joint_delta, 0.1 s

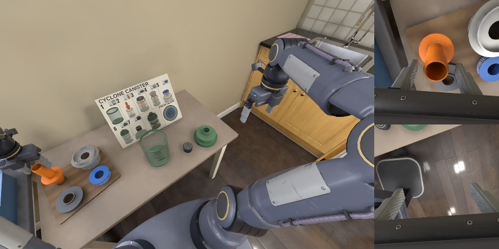R joints 29 -10 3 97 -18 84 -25, 293 -422 354, 0 0 -100, 0 -100 0, 110. L joints 15 38 -10 70 -14 65 -18, 530 432 163, -1 0 -100, 0 -100 0, 62. Torso joints 498. Base. Camera 43 -31 748, 59 -26 -76, -40 -92 0

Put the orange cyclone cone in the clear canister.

L506513500509500475500500 B500500500
